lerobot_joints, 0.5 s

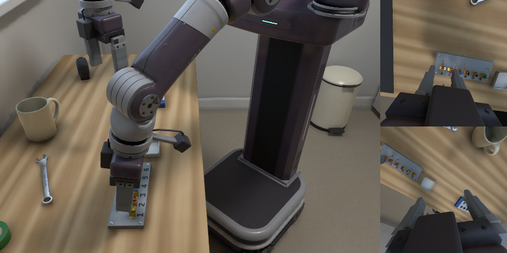R joints -9 42 6 89 0 42 9, 513 -118 936, 0 0 -100, 0 -100 0, 94. L joints -6 83 4 36 9 49 -45, 651 105 792, 12 -13 -98, -71 -71 0, 40. Torso joints 717. Camera 852 468 1245, -58 -56 -59, -69 72 0
{"right_j1.pos": -8.9, "right_j2.pos": 42.2, "right_j3.pos": 6.2, "right_j4.pos": 89.3, "right_j5.pos": -0.1, "right_j6.pos": 42.3, "right_j7.pos": 9.0, "right_grip.pos": 100, "left_j1.pos": -5.6, "left_j2.pos": 82.8, "left_j3.pos": 4.5, "left_j4.pos": 35.9, "left_j5.pos": 8.6, "left_j6.pos": 49.1, "left_j7.pos": -44.6, "left_grip.pos": 43, "t1.pos": 717.4}

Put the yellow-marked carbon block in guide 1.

{"right_j1.pos": -8.9, "right_j2.pos": 42.2, "right_j3.pos": 6.2, "right_j4.pos": 89.3, "right_j5.pos": 0.0, "right_j6.pos": 42.3, "right_j7.pos": 8.9, "right_grip.pos": 100, "left_j1.pos": -4.7, "left_j2.pos": 68.5, "left_j3.pos": 9.3, "left_j4.pos": 47.3, "left_j5.pos": 8.7, "left_j6.pos": 47.4, "left_j7.pos": -45.8, "left_grip.pos": 100, "t1.pos": 717.4}
